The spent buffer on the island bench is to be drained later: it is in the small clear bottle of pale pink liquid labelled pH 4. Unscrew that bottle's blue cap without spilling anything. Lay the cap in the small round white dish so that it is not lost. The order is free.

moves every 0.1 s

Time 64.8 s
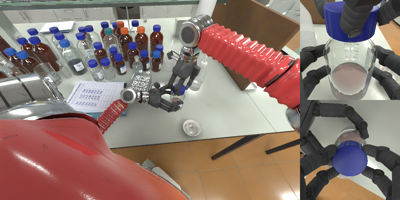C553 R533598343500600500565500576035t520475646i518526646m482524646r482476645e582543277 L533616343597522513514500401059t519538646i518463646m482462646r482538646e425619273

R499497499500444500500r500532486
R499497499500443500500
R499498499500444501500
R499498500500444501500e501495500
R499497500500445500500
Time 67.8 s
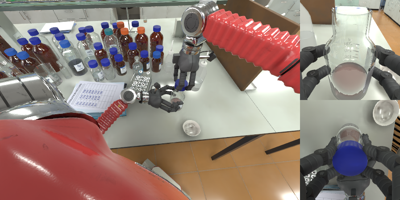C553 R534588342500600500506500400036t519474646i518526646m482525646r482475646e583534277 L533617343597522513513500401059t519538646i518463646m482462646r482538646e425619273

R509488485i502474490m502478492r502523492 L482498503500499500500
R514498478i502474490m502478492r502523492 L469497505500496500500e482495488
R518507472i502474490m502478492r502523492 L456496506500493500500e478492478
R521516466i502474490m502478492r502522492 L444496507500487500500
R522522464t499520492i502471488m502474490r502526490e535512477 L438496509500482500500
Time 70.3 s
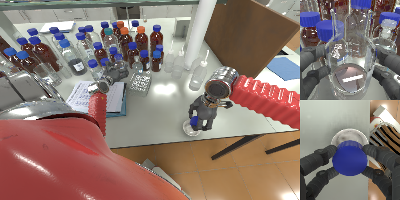C553 R552620314500600500506500400036t519474646i518526646m482524646r482475646e610552257 L455620405525523594597500475060t519538646i518463646m482462646r482538646e448624269

Ri502474490m502477492r502523492 L500509499e497500497
Ri502474490m502477492r502523492 Le499500499
Ri502474490m503477492r503523492
Ri502474490m503477492r503523492 L500498500
R499500499i503474490m503477492r503523492 L500499500
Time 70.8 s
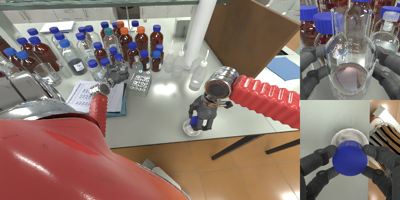C553 R552620314500600500506500400036t519474646i518526646m482524646r482475646e610552257 L455623405525523594597500475060t519538646i518463646m482462646r482538646e447624268

R498506500i503474490m503477492r503523492 L500503500
R498513500i503474490m503477492r503523492 L500508499
R498517500i503474490m503477492r503523492 L499510499
R499517500i503474490m503477492r503523492 L499509499
R499515500i503474490m503477492r503523492 L500507499
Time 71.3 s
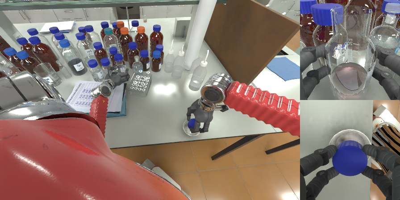C553 R552627314500600500506500400036t519474646i518526646m482524646r482475646e609556257 L455627405525523594597500475060t519538646i518463646m482462646r482538646e446623268

R499514499i503474490m503477492r503523492 L500506499
R500511499i503474490m503477492r503523492 L500504499
R500507499i503474490m503477492r503523492 L499502499
R500503499i503474490m503477492r503523492
Ri503474490m503477492r503523492 L500500500
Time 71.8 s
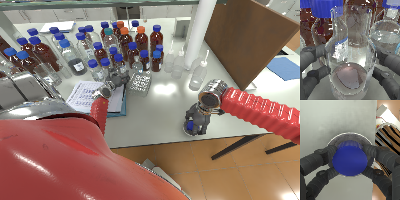C553 R552633314500600500506500400036t519474646i518526646m482524646r482475646e608559257 L455630405525523594597500475060t519538646i518463646m482462646r482538646e445623267

Ri503474490m503477492r503523492
Ri503474490m503477492r503523492
Ri503474490m503477492r503523492 L500498500
Ri503474490m503477492r503523492
Ri503474490m503477492r503523492
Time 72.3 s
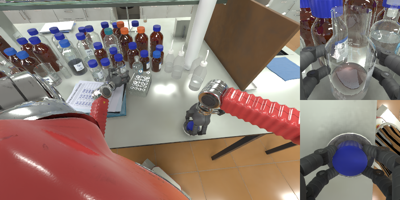C553 R552633314500600500506500400036t519474646i518526646m482524646r482475646e608559257 L455630405525523594597500475060t519538646i518463646m482462646r482538646e445623268

Ri503474490m503477492r503523492
Ri503474490m503477492r503523492 L500498499500500500500
Ri503474490m503477492r503523492
Ri503474490m503477492r503523492
Ri503474490m503477492r503523492
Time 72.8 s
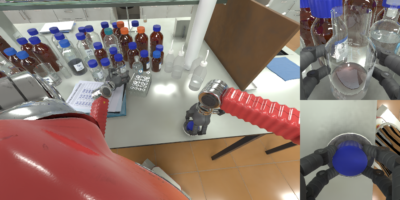C553 R552633314500600500506500400036t519474646i518526646m482524646r482475646e608559257 L455630405525523594597500475060t519538646i518463646m482462646r482538646e445623268

Rt499517494i503475490m503478492r503522492 Lt500468490i501545484m501546483r501455483
R499498500t499508498i501487497m501489497r501511497 L499499500t500484497i501523495m501524495r501477495
Rt500499500i500500501m500500501r500500501 L499500500501500499500t500501500i500500501m500500501r500500501
R499497500i500501500m500501500r500499500
L500500499i500499500m500499500r500500501
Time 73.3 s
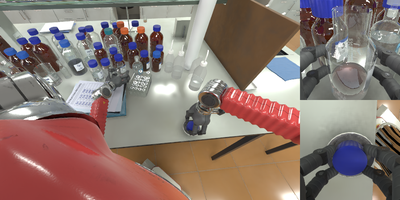C553 R551633315500600500506500400039t519472646i518528647m482526647r482473647e608559257 L455630405525522594597500475064t519541646i518461647m482460647r482540647e444623268

R500497500t500499500i500500499m500500499r500500499 Lt500499500r500499500
R500497499t500501500 Lt500500499i500499499m500499499r500500499
R500494499t500497500i500503500m500503500r500497500 L498498495t500504500i500495500m500496500r500504500
R500489499t499492500i500508500m500509500r500492500 L496496488t500507500i500491500m500493500r500508499
R500480498501500500500t499487500i500513500m500514500r500486500 L493492476499500500500i500493500r500506500
